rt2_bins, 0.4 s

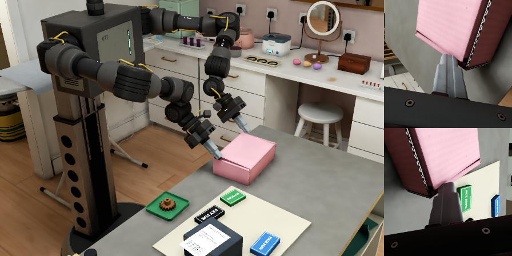R 620 -114 88, 74 -1 -67, 67 -5 74, 0. L 638 100 88, 73 -12 -67, -67 6 -74, 0. Base. Camera 1177 -1274 881, -44 77 -47, 88 48 -2

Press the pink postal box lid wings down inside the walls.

0 137 133 125 127 122 122 255 144 132 125 126 121 120 255 128 128 128
